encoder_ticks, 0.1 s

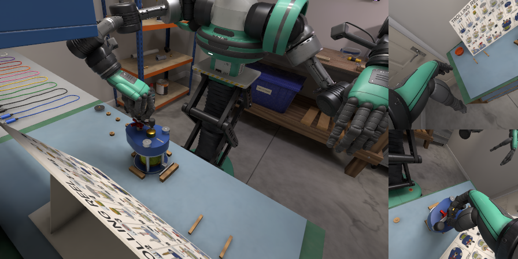R joints 84 20 -80 60 116 -85 -83, 519 -20 188, -2 3 -100, -51 86 3, 14, tips 15 31 124, 24 60 125, 6 61 125, -10 42 57, -22 41 52. L joints 7 50 38 121 61 -103 4, 390 448 306, 0 0 -100, -100 0 0, 96, tips 15 12 123, 21 -106 124, 4 -106 125, -13 -107 122, -28 -104 102. Torso joints 289. Base. Camera 857 358 525, -70 -38 -60, -56 82 12
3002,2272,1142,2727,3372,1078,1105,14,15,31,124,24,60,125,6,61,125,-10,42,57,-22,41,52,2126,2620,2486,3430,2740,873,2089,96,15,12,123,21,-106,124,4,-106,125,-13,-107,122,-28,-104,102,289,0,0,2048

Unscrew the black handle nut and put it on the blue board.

3005,2251,1144,2695,3373,1040,1056,14,15,31,123,24,61,125,6,62,125,-9,42,58,-21,40,53,2125,2619,2488,3432,2740,871,2090,96,15,12,123,21,-106,124,4,-106,125,-13,-107,122,-28,-104,102,289,0,0,2048
